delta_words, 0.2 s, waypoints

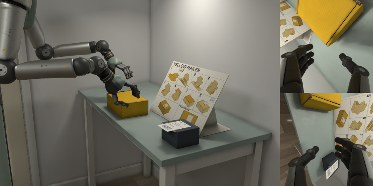R -45 384 1285, 59 73 33, 66 -68 33, 43, tips 0 -30 145, 23 31 146, 0 31 147, -23 31 147. L -96 383 1699, 54 80 -24, -66 58 48, 70, tips 0 46 145, 23 -44 146, 0 -43 147, -23 -43 147. Base. Camera 526, 0 27 96, 100 0 0

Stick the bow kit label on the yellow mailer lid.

R right 22 up 3 near 46 tipaway 2 tipright 3 close 7t500501500i500498500m500498500r500497500 L left 9 down 5 near 14 tipaway 6 cw 7 tipright 3 close 7t500497500i500505500m500505500r500505500 B500500500
